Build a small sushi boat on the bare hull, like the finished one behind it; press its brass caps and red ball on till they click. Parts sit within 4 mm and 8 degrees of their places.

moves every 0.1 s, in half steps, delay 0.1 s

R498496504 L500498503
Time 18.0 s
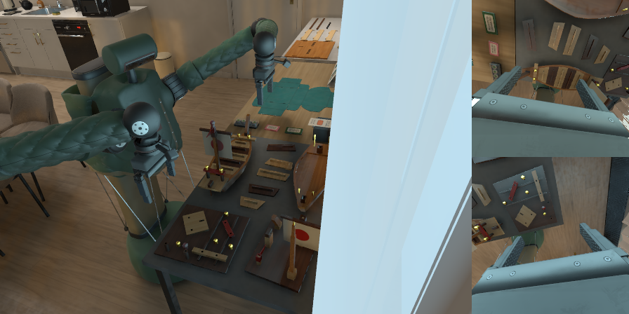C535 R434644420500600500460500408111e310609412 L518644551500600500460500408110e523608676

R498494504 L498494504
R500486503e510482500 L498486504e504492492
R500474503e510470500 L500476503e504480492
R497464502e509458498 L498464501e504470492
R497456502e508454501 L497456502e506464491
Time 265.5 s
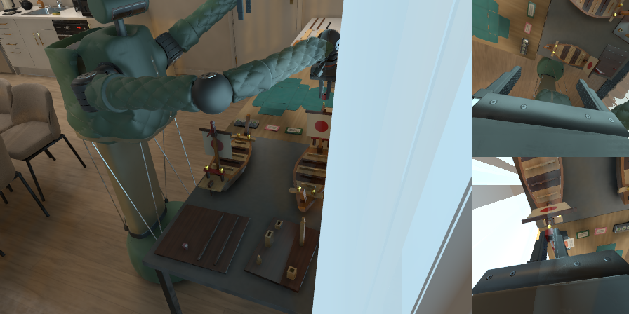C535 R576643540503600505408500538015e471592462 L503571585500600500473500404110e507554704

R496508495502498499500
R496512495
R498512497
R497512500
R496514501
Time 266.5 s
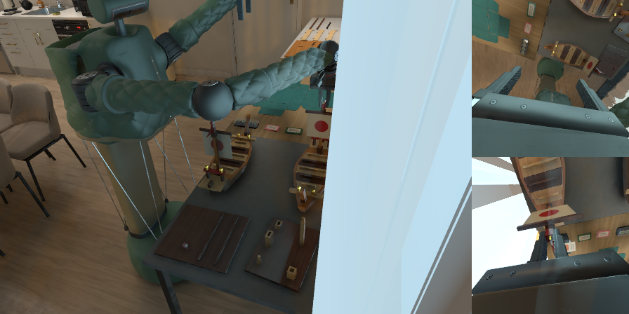C535 R576653540503600506407500537015e471598461 L503571585500600500473500404110e507554704

hold
hold
hold
R496498498500500500513
hold
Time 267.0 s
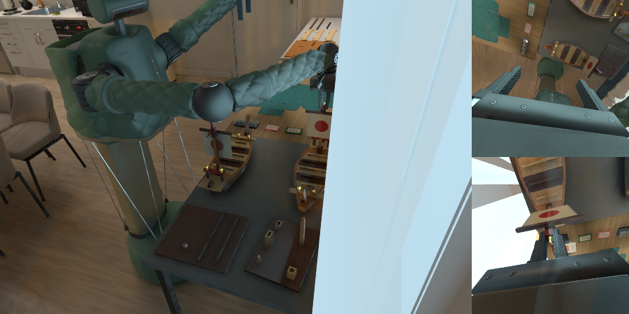C535 R576654540503600506407500537015e471598461 L503571585500600500473500404110e507554704

hold
R497496500
hold
R497486500
R497472500500500500510
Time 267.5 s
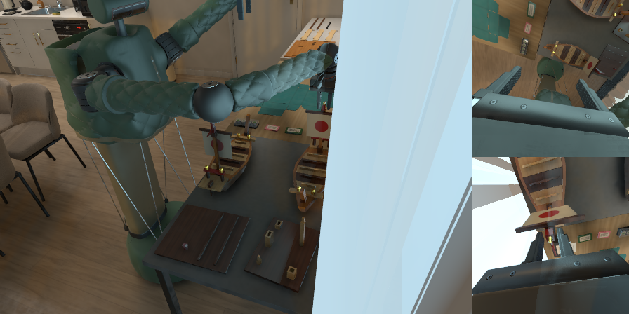C535 R576654540503600506407500537028e471598461 L503571585500600500473500404110e507554704

R493454498
R490442493
R469456476500498500500
R444478457500492500500
R427502440500486500500
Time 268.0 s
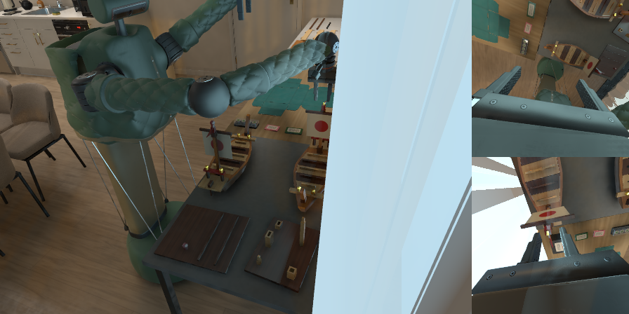C535 R571644536503600506407500536038e469593458 L503571585500600500473500404110e507554703

R416520433500482500500
R414532430500476500500
R416534433500472500500
R416536436498470501500
R415538434498470501500e439526436
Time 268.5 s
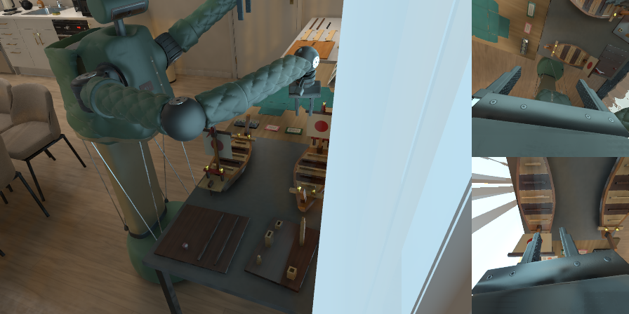C535 R550650519502600506401502515038e453597437 L503571584500600500473500404110e507554704

R415536434500470500500e436526438
R416534433500472500500e432526441
R415538431498470501500
R415538431498470501500
R416536433498470501500
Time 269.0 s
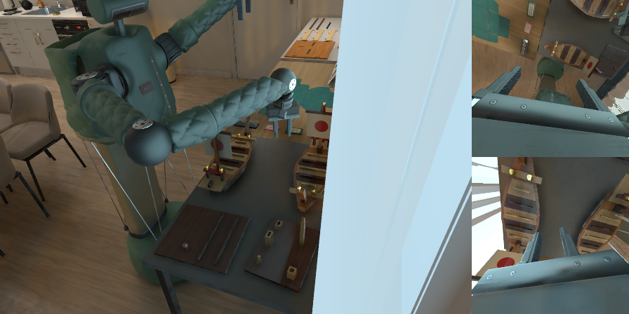C535 R528661501501600505401502488038e433603418 L503571584500600500473500404110e507554704

R415536434500470500500
R416536436499470498500e419520456
R417536435497472500500
R416536433498472501500
R416538433498470501500
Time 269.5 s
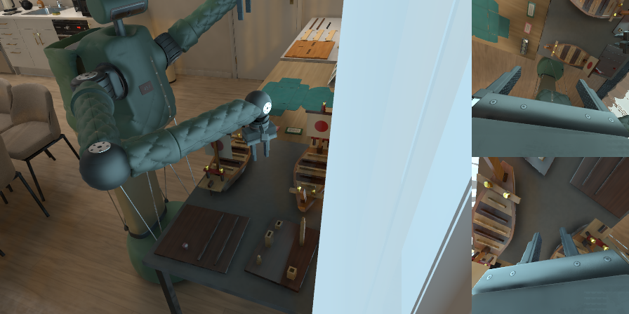C535 R506672483501600504408502461038e409608405 L503571584500600500473500404110e507554704

R419534436500470500500
R419534436500470500500e411516475
R418536435497472500500e409510476
R418536435497472500500
R416536436498470501500
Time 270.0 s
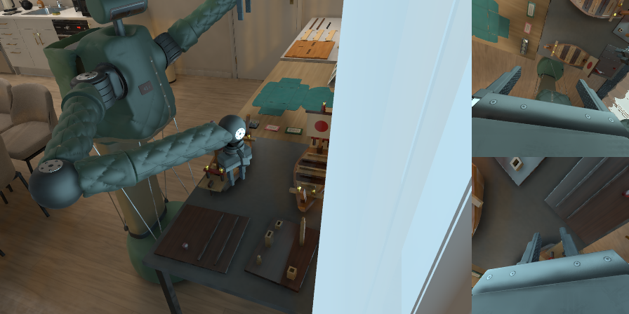C535 R483682465500600503422502437038e381613396 L503571584500600500473500404110e507554704

R417536437498470501500
R418536435497470500500
R419536436499470498500
R420534438500472500500
R420534438497472500500
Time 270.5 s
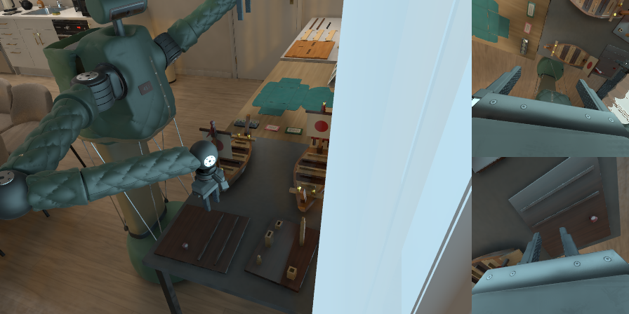C535 R461693447500600502443502418038e351617393 L503571584500600500473500404110e507554704

R421536439497474500500
R421540439498478501500
R433540448498484501500
R447540460499490498500
R466532475500494500500
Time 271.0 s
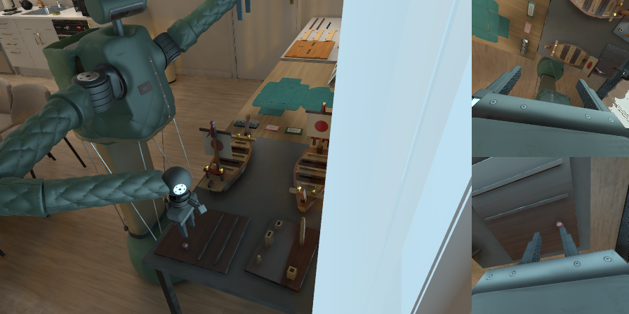C535 R442704431500600500461500408038e325618397 L502571584500600500473500404110e507554704

R480524487
R494512499
hold
R500498503
hold
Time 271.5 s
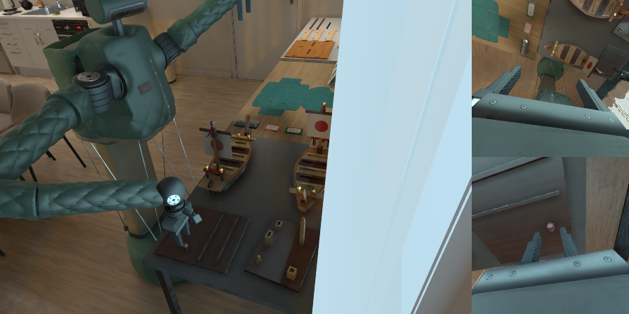C535 R438709429500600501463501407038e321618398 L503571584500600500473500404110e508554704

hold
hold
hold
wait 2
R501496504
R502496506
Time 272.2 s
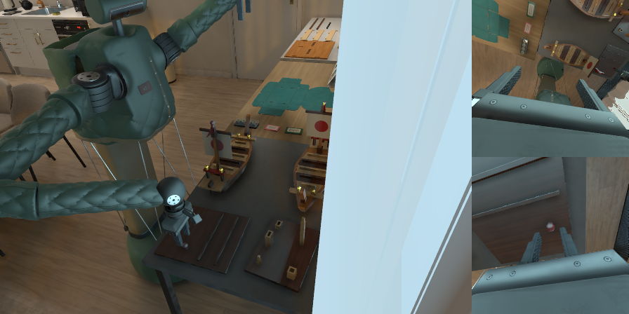C535 R438709428500600501463501407038e321618398 L503571584500600500473500404110e507554704

hold
hold
hold
R497508502499500498500e513494498
R497522502
R498534501497502500500
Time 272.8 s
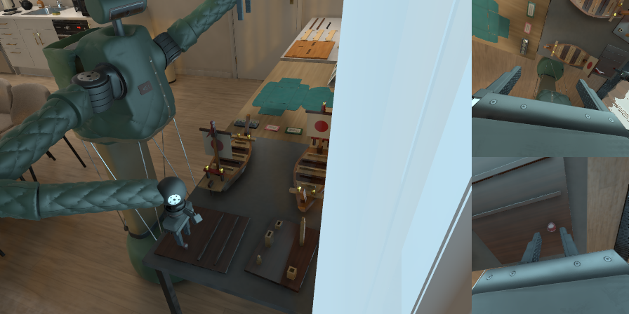C535 R438710429500600500463500407038e321618398 L503571584500600500473500404110e508554704

R497540500
R500532500
R498520501
R498508504
hold
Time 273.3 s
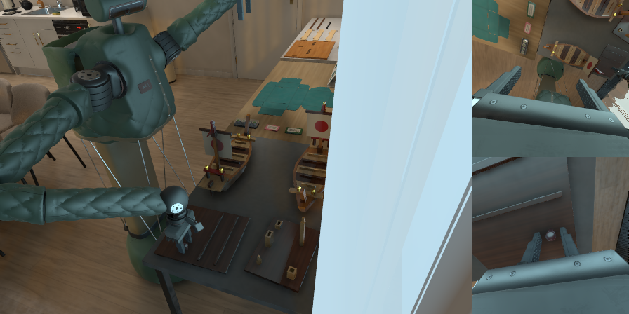C535 R438719429500600499462499408038e324619397 L503571584500600500473500404110e508553704

hold
R501496502500500500463
R500496500
R498496501
hold
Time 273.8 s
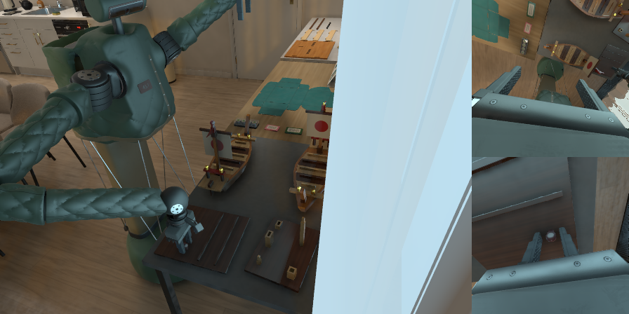C535 R438720429500600500462500408026e324619397 L503571584500600500473500404110e508553704

hold
hold
R500496503
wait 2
R500484503
R504468505
R518450517
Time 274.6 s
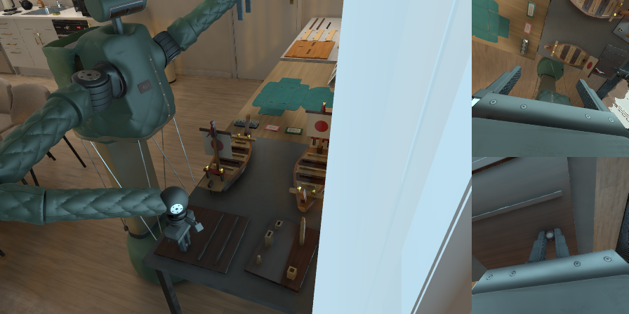C535 R438719429500600499462500408018e324619397 L503571584500600500473500404110e508553704

R534438532
R554436547
R565442556e583496484
R573450560
R576452563
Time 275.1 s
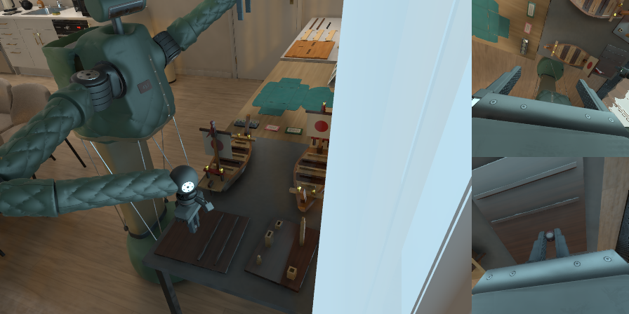C535 R449704438500600499462500408018e335618395 L503571584500600500473500404110e508553704

R574456564
R575454566
R575454566
R577456565e612492505
R577458565
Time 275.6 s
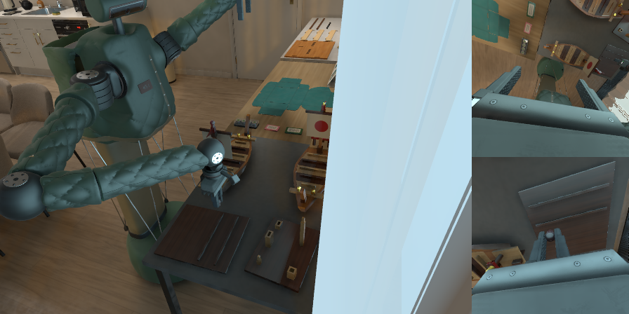C535 R470692454500600499462499408018e362618394 L503571584500600500473500404110e508553704

R578456566
R574456564
R574456564
R577456565e607488529
R574456564e607484534
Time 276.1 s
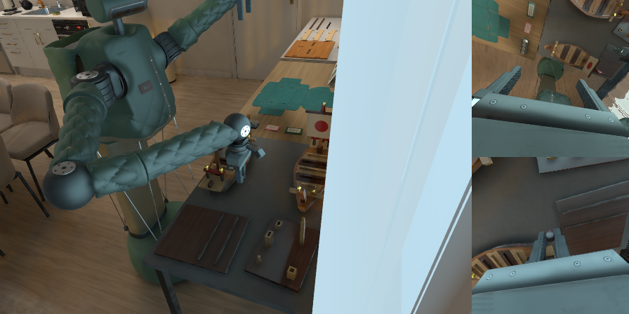C535 R492681472500600500462499408018e390615398 L503571584500600500473500404110e507553704

R574456564e605486538
R576458563500500497500e599488540
R576456563e598490546
R576454563e595488548
R576456563e593484552
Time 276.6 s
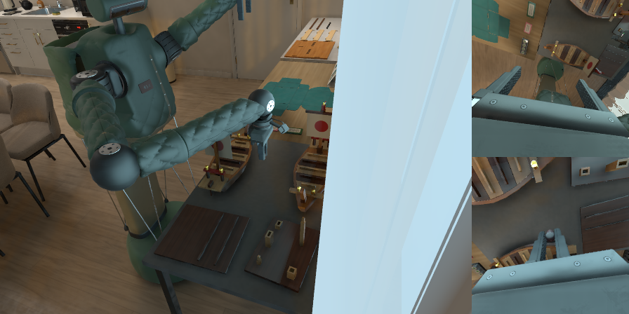C535 R513670489500600500462500408018e416610408 L503571584500600500473500404110e508553704

R574456561
R573456563
R576454563
R574458561
R576458563
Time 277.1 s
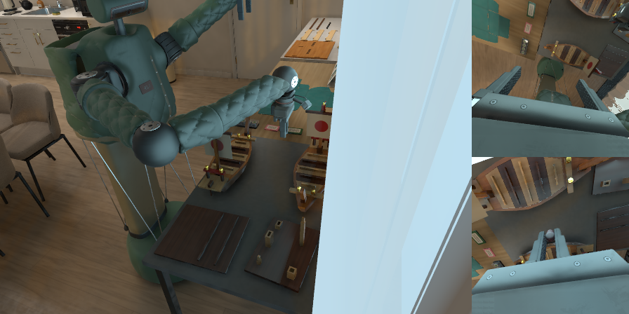C535 R534659506500600500462500408018e439605422 L503571585500600500473500404110e507554704

R574458561
R573456560e574480577
R573456560
R573454560
R570460559502500499500
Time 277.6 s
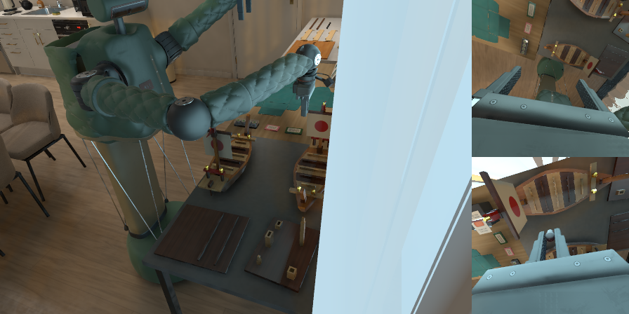C535 R555648523500600500462500408018e458598442 L503571585500600500473500404110e507553704

R570464559
R563476553
R549486541
R528498524
R511508512
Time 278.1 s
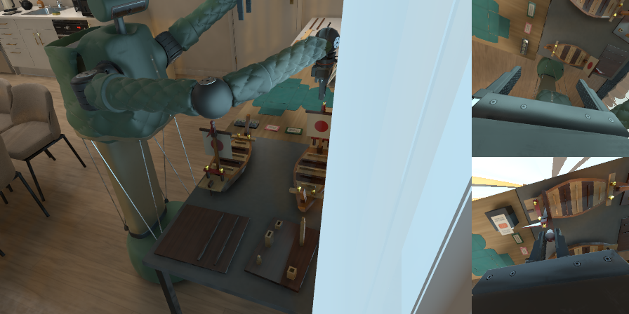C535 R574641538500600500462500408018e472595462 L503571585500600500473500404110e507553704

hold
R497500500
hold
hold
hold
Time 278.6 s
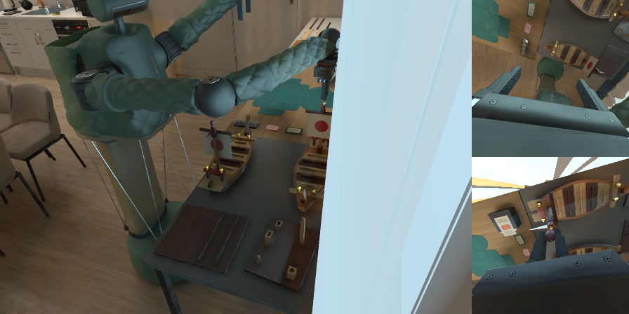C535 R576642539501600500462501408018e473596464 L503571584500600500473500404110e507553704

hold
R495498496
R494498495
R494496495
hold
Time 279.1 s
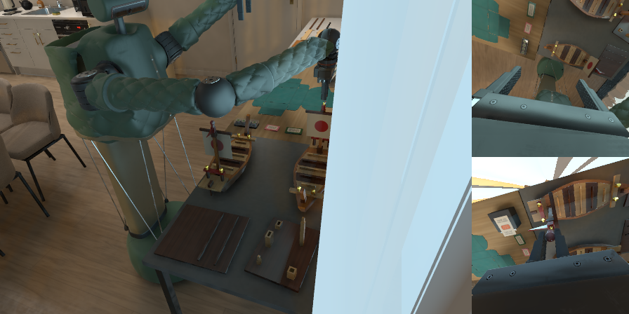C535 R575643539501600500462501408018e473596464 L503571585500600500473500404110e507553704

hold
hold
hold
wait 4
R499504498
R499512498
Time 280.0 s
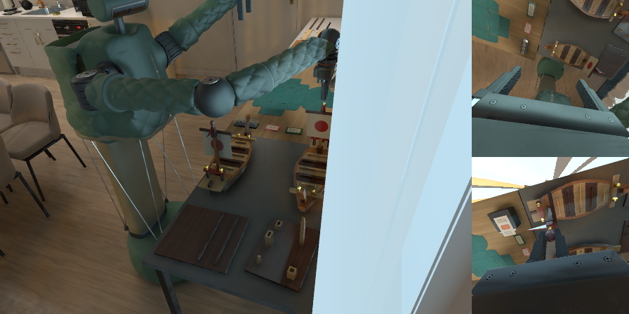C535 R575642539501600500462501408018e473596463 L503571585500600500473500404110e507553704

R499514498
R497514500
R497512500
R496512501
hold
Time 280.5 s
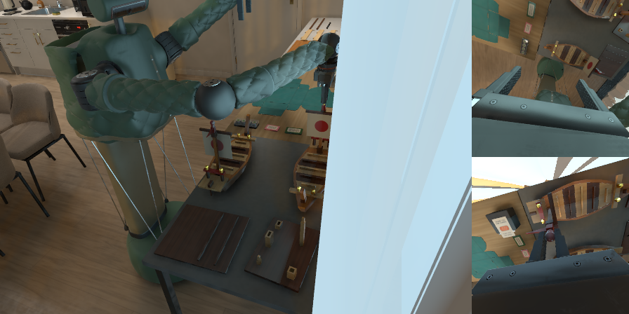C535 R576647539501600500462501408018e473598463 L503571585500600500473500404110e507553704

hold
hold
hold
hold
R497496500500500500514
hold
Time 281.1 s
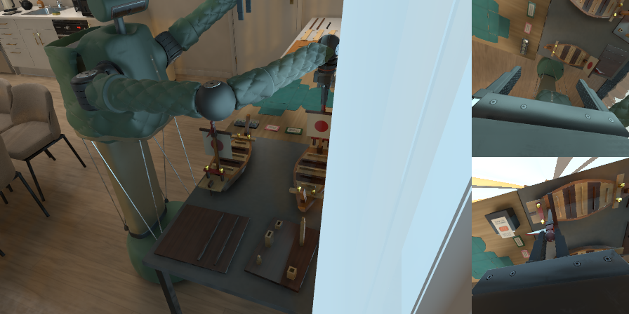C535 R575648539501600500462501408018e473599463 L503571585500600500473500404110e507553704

hold
R496498498
R496490498
R496478498
R496468498
